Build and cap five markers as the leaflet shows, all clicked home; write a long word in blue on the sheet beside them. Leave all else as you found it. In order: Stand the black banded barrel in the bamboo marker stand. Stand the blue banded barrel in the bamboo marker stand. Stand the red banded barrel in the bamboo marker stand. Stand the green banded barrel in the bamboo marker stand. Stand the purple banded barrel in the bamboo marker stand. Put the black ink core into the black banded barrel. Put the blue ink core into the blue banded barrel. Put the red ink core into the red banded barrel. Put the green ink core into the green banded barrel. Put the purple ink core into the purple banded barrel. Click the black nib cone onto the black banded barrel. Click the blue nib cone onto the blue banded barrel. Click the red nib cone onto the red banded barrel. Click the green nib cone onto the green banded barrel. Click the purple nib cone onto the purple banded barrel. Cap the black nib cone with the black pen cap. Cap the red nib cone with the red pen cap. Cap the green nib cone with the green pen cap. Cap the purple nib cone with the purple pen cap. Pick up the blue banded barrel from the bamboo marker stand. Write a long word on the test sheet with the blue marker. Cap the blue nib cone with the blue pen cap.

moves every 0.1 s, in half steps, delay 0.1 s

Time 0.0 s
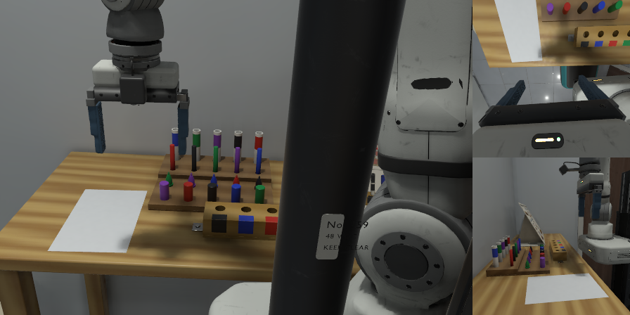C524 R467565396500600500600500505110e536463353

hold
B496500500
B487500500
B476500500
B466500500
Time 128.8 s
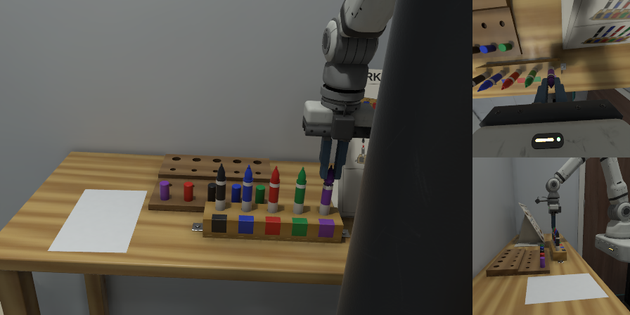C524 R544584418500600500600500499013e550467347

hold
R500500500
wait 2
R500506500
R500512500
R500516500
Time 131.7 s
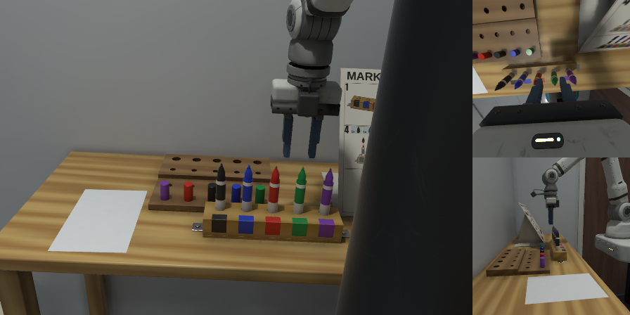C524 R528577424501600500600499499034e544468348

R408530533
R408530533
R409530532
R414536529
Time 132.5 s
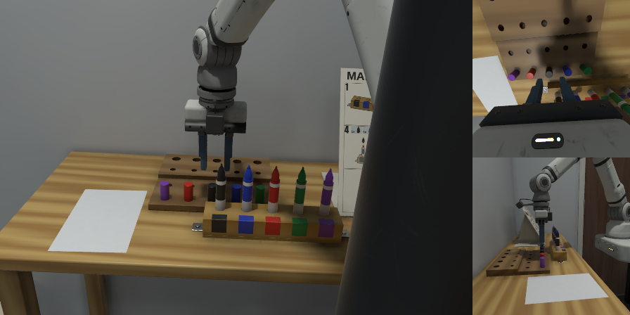C524 R492592436501600500600499499034e526482368

R500516500
hold
R500502500
hold
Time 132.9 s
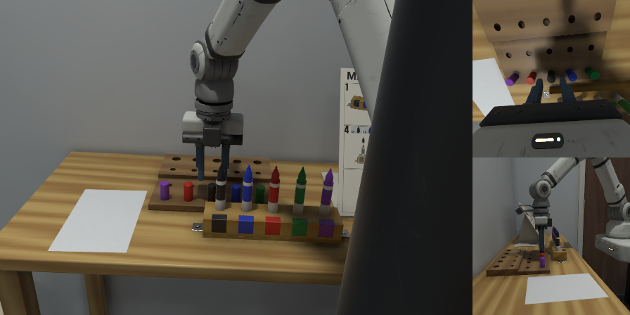C524 R491597436500600500600500499034e524483370

hold
hold
R500518500
R500538500
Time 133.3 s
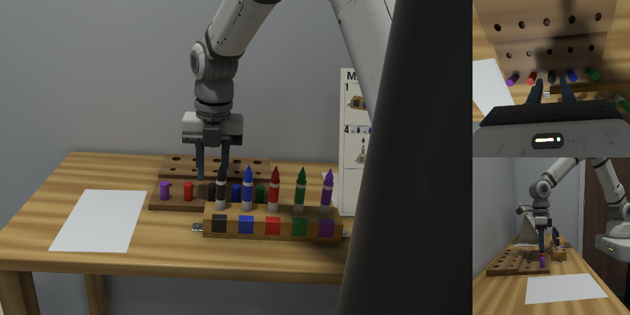C524 R491597437500600500600500499034e524484370

R500546500
R501542498
R501524498
R500508500
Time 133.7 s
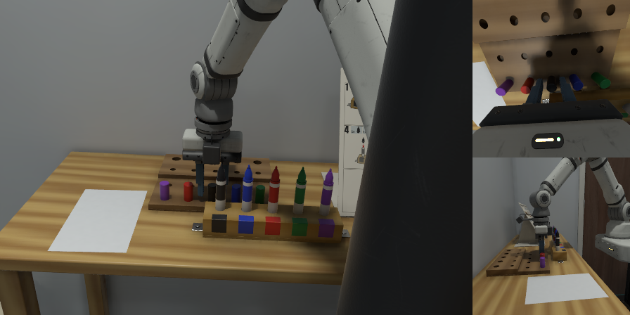C524 R491607437500600500600500499034e522487374

hold
R500500500500500500466
hold
hold
hold
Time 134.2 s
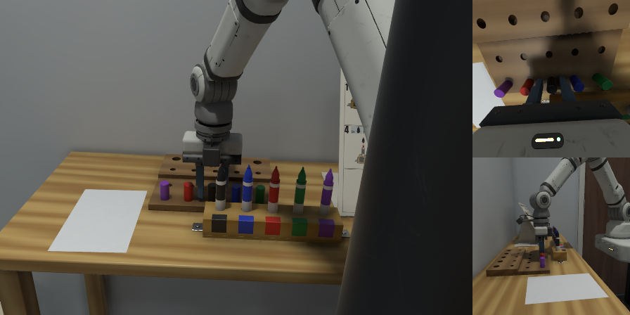C524 R491607437500600500600500499029e522488374

hold
hold
hold
hold
R500474500
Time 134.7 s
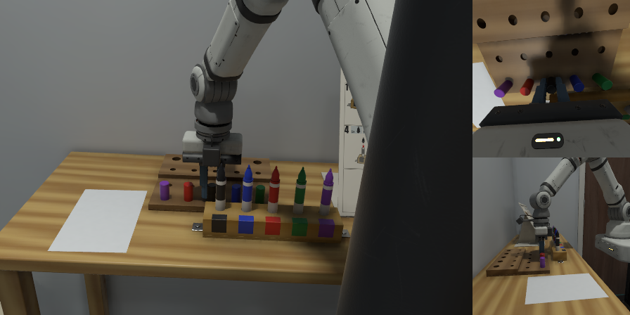C524 R491607437500600500600500499018e522488374

R500448500
R501422498
R502408494
R506402479
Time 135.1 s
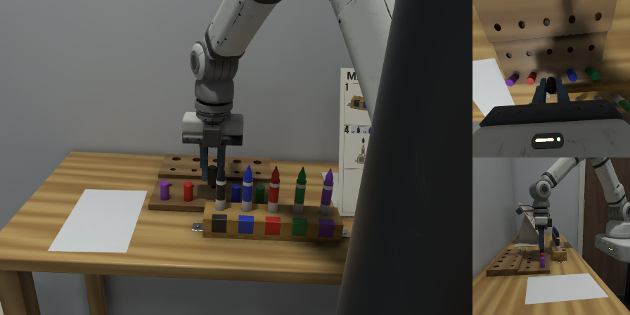C524 R491594436500600500600500499018e524483370

R511408459
R518420441
R521436433
R518466443
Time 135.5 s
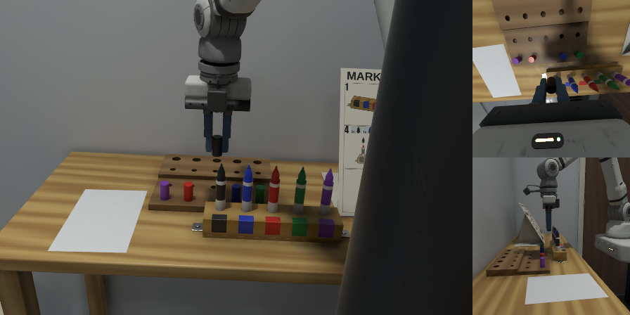C524 R494576427500600501600500499018e530474356

R511492459
R505508481
R502508494
hold
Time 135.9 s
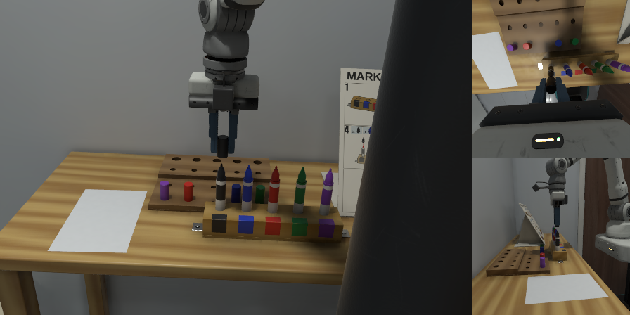C524 R496574419500600500600500499018e534469348

R500502500
hold
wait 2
R501510498
R500522496
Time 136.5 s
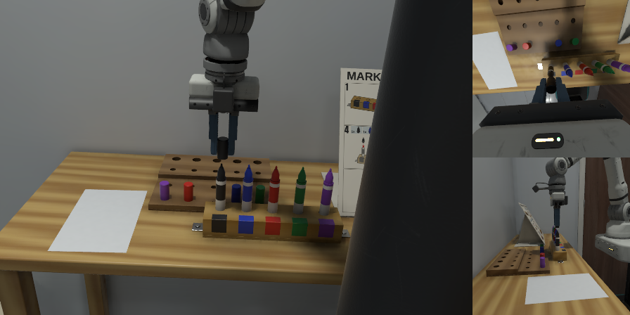C524 R496574419500600500600500499018e534469348

R499530497
R500532500
R501528498
R500522500
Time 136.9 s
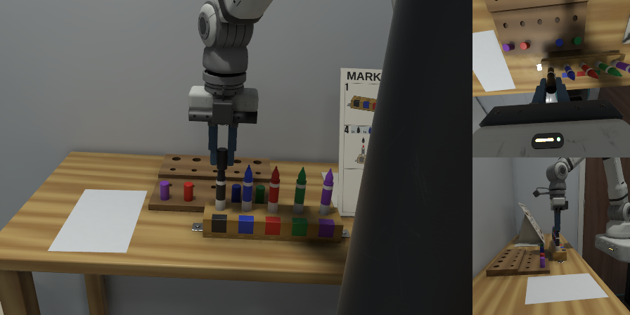C524 R496580419500600500600500499018e532471351

R500518500
R500516500
R500514500
R501518498
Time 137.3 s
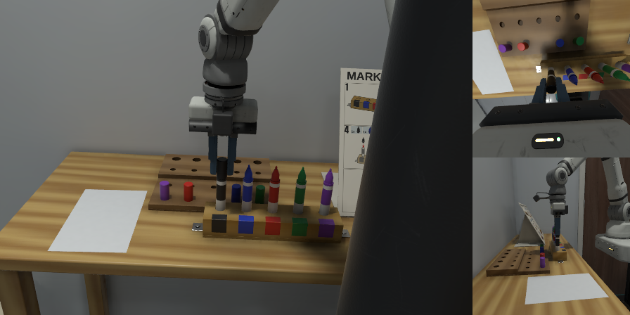C524 R496584419500600500600500499018e532471352

R501518498
hold
hold
R501508498
R501500498498500499513
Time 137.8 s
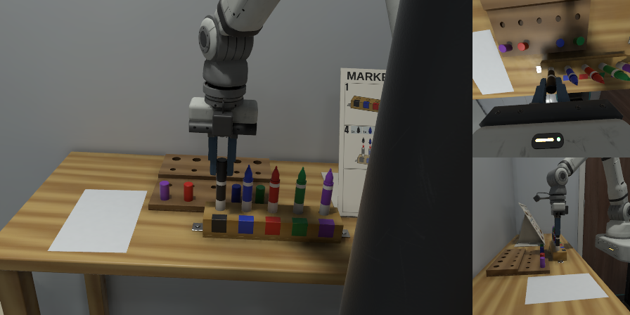C524 R496584419500600501600501499018e531471352

hold
R503500499
hold
hold
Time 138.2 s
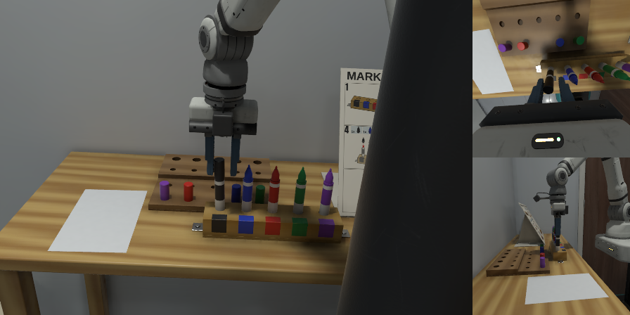C524 R496584419500600500600500499031e532471352

hold
R497472501
R497446503
R485444516500500500503
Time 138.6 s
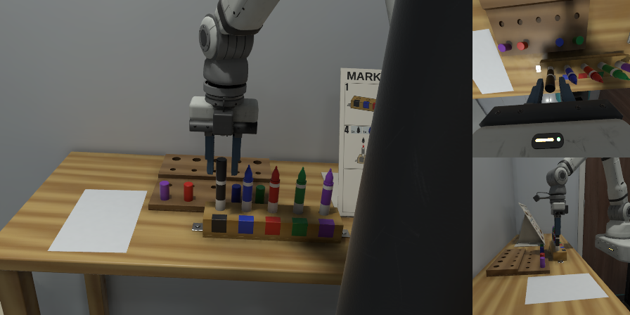C524 R496582419500600500600500499031e532471352

R468466533
R450508554
R440544563
R442570561
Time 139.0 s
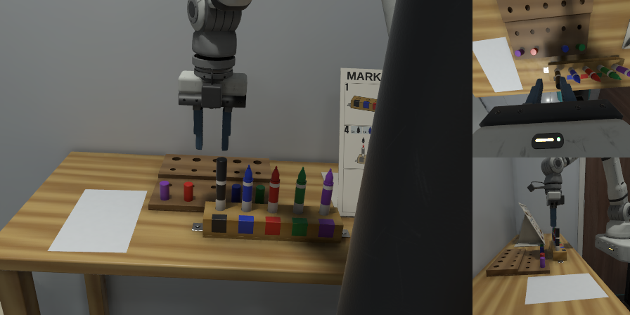C524 R488577427500600500600500499034e527476359

R450580554
R468576533
R486566514
R497540503
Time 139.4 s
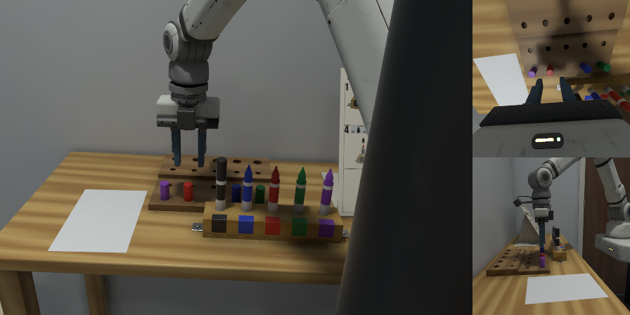C524 R479593436500600499600500499034e519486370

R500518500
R500506500
hold
hold
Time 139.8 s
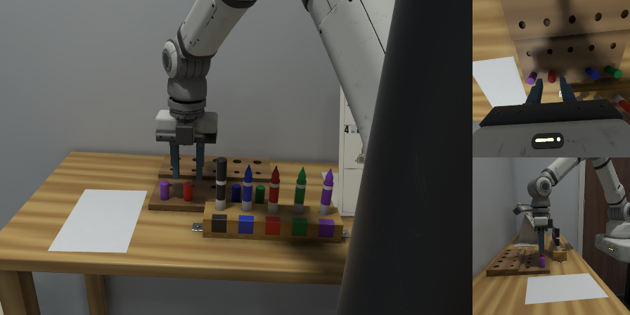C524 R479597437500600500600500499034e518487371

hold
hold
R503520499
R503538499
R502546501
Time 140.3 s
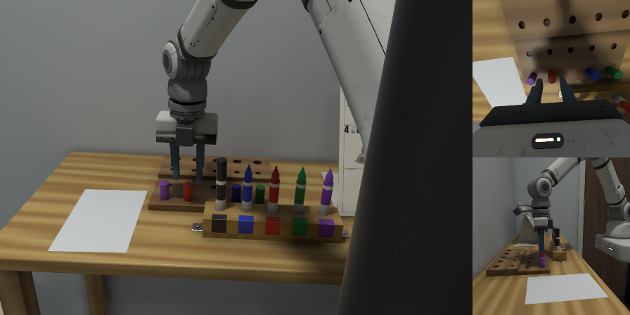C524 R479598437500600500600500499034e518487371

R500540500
R500524500
hold
hold
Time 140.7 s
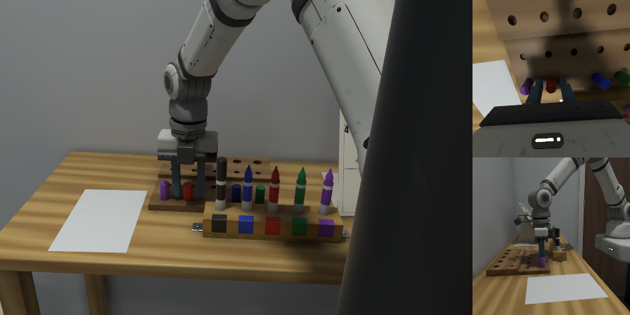C524 R479607437500600499600500499034e516491375

R500498500500500500466
hold
hold
hold
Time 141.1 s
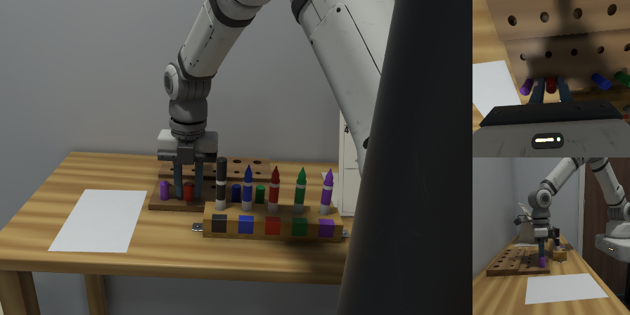C524 R479607437500600500600500499022e516491375

hold
hold
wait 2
R500476500
R503452499
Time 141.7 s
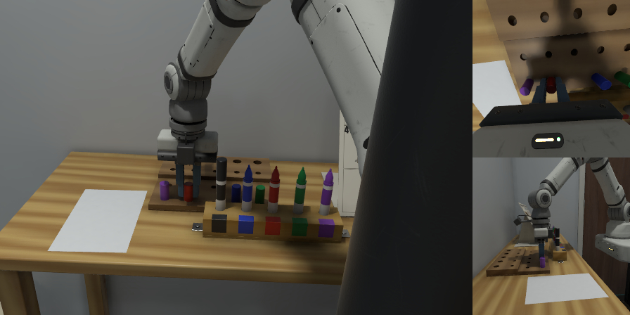C524 R479606437500600499600500499018e516491375

R513428494
R526418488
R549424478
R570438469
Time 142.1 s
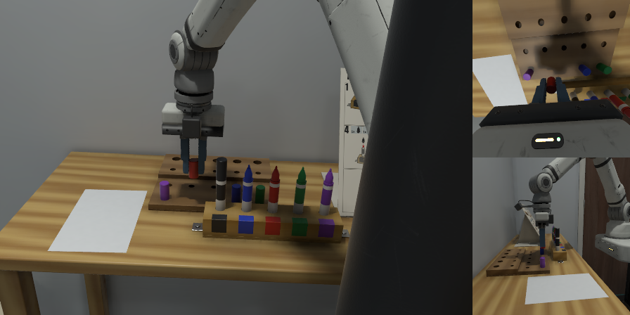C524 R483591435500600500600500499018e521484368

R582448465
R583448463
R582448465
R582448465
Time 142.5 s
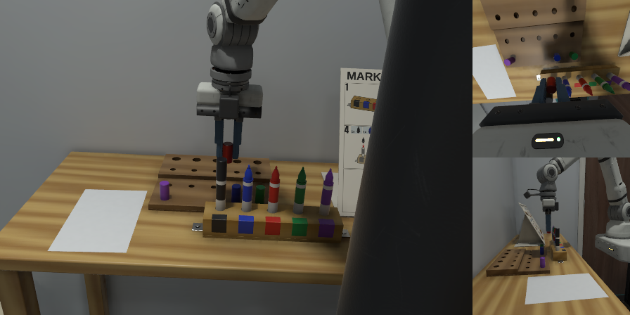C524 R500579428499600500600501499018e532473357

R584450466
R579458466
R556492476
R530524488
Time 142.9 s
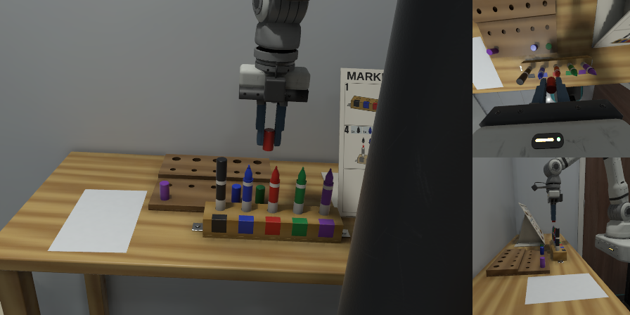C524 R519570420499600500600501499018e543466343

R512530496
R505516498
hold
R499502502
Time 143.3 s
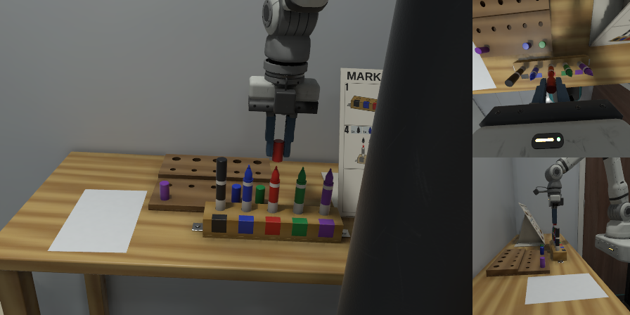C524 R520574419500600500600500499018e543467344

hold
R498500499
hold
hold
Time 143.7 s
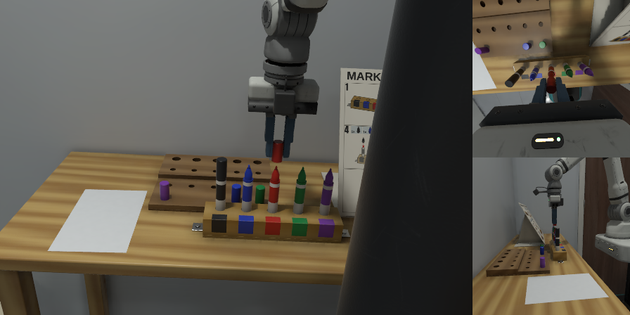C524 R520575419500600500600500499018e543467345

hold
R501510496
R500522494
R500530496
R500530500
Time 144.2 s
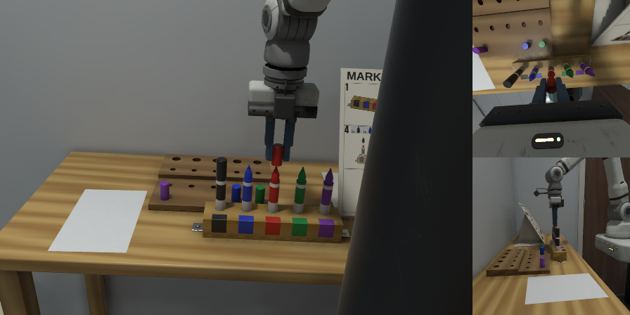C524 R520577419500600500600500499018e542467345

R500526500
R500520500
R501516498
R500516500
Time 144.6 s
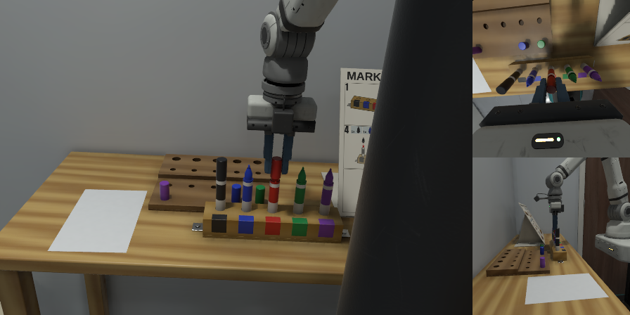C524 R520583419500600499600500499018e542468348

R500516500
R501518498
R501518498
hold
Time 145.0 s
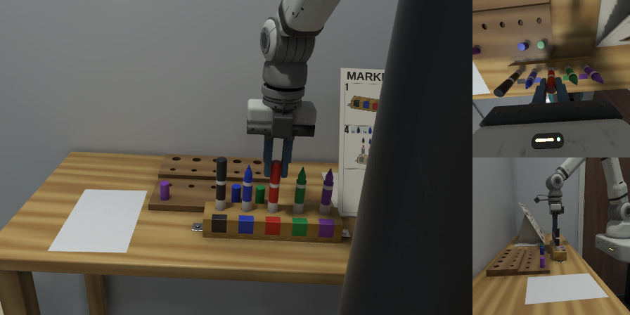C524 R520584419500600500600500499018e541468349

hold
R501508498
R501500498500500500513
hold
R501500498
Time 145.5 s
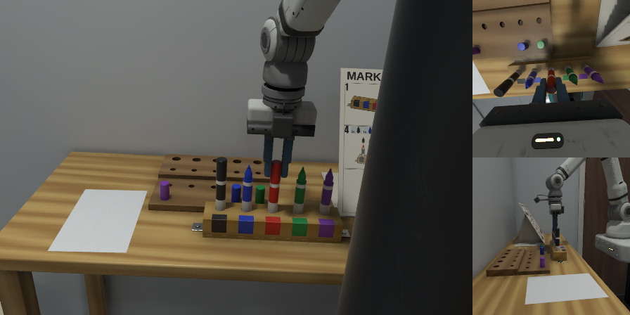C524 R520584419500600500600500499019e541468349

R500498500
hold
hold
hold
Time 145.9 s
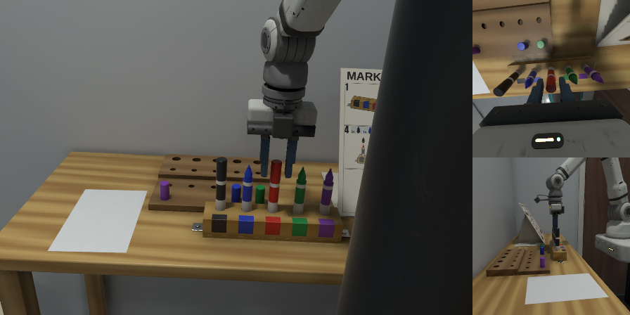C524 R520584418500600500600500499031e541468349

R500478500
R499458504500500500503
R495456519
R489474541
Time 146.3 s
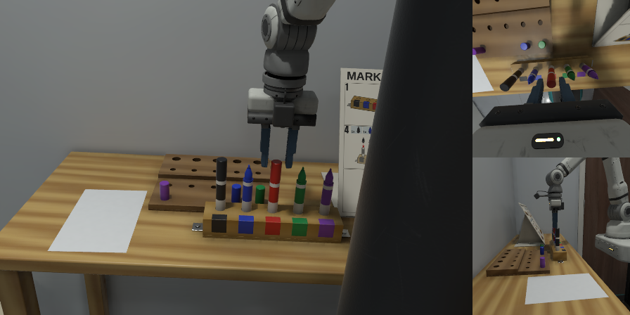C524 R520577420500600501600500499034e542467346

R482508564
R480538574
R483566562
R489580541500500500500
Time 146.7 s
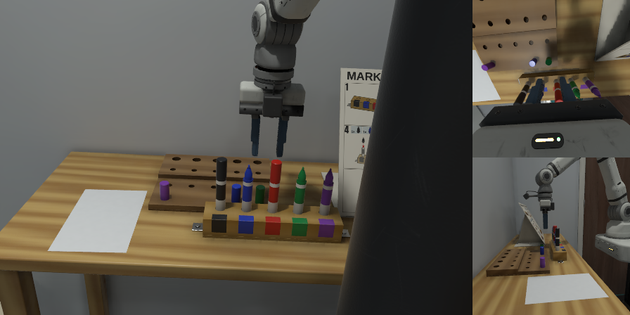C524 R516582433500600500600500499034e539472356

R495572519
R500556506
R501534498
R501516498
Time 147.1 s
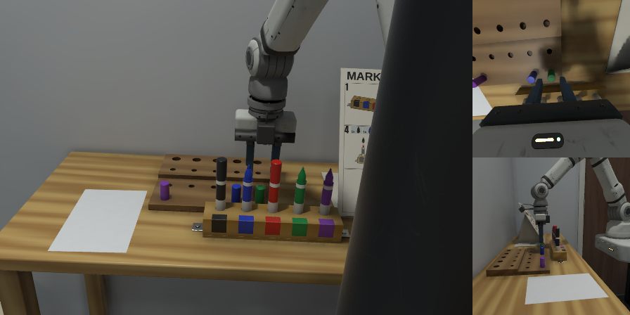C524 R515596437500600500600500499034e536479368

hold
R500502500
hold
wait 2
R501518498
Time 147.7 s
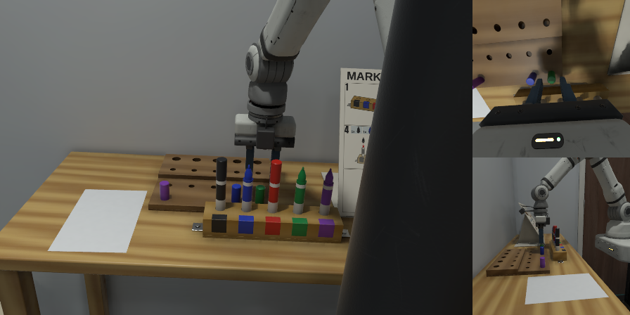C524 R515597437500600500600500499034e536479369

R501538498
R500546500
R500540500
R500524500
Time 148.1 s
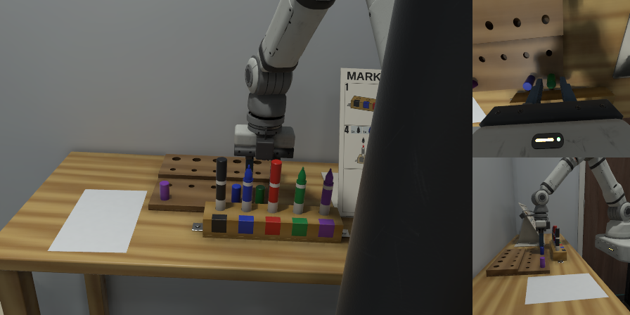C524 R515604437500600500600500499034e535482372

hold
hold
R500498500500500500466
hold
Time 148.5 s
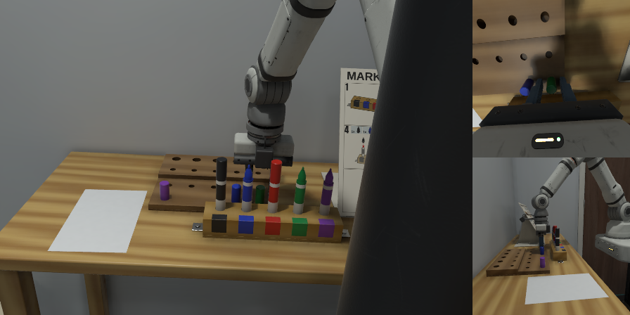C524 R515607437500600500600500499034e534483374

hold
hold
hold
hold
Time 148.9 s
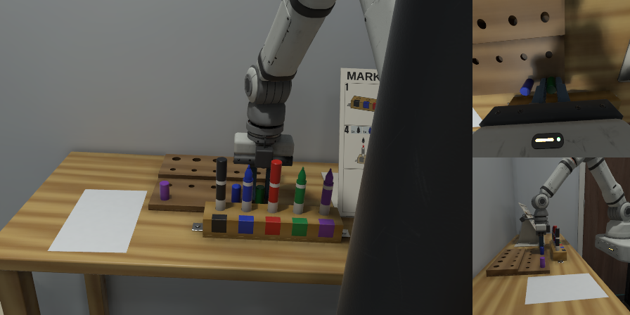C524 R515607437500600500600500499018e534483374

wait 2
R500474500
R501444498
R505416493
R513404488
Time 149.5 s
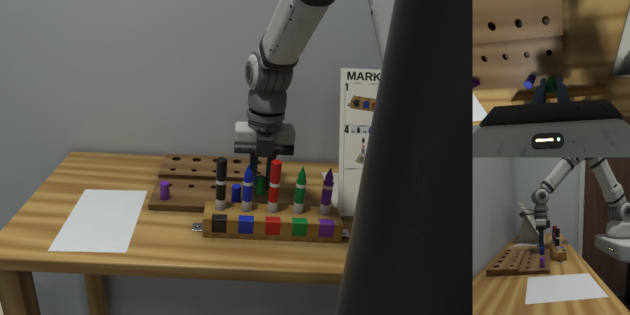C524 R515599436500600500600500499018e535481370

R531408469
R547420449
R557428440
R557438440
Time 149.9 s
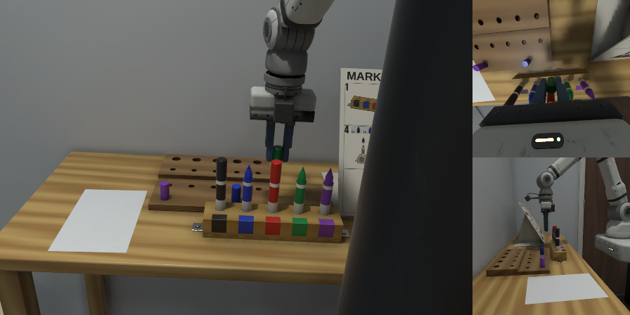C524 R523580428500600500600500499018e541471356

R546464451
R533490465
R516504485
R506506496
